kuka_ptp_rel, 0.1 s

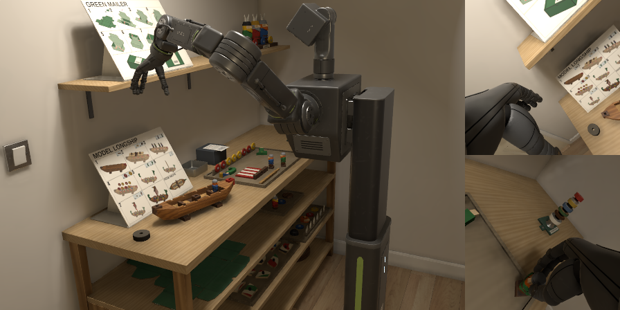R joints 70 77 -102 56 63 -44 75, 428 -727 940, 0 0 -100, 29 -96 0, 16, tips 13 24 104, 20 52 105, 5 54 105, -8 34 51, -18 33 46. L joints -7 126 30 105 111 -66 33, 475 312 1354, 0 0 -100, -100 0 0, 81, tips 13 10 103, 18 -89 104, 3 -90 105, -11 -90 102, -24 -88 86. Torso joints 824. Base. Camera -376 1375 1574, 46 -83 -30, -88 -47 -4

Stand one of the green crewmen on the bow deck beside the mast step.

R: PTP_REL {A1 1.68, A2 1.25, A3 1.44, A4 1.49, A5 -0.50, A6 -2.52, A7 -1.47}
R: GRIP(1.3)
R: SET_little({little_x -0.1, little_y 0.9, little_z -0.9})
L: PTP_REL {A1 -0.07, A2 0.04, A3 0.02, A4 -0.05, A5 0.01, A6 0.03, A7 -0.01}
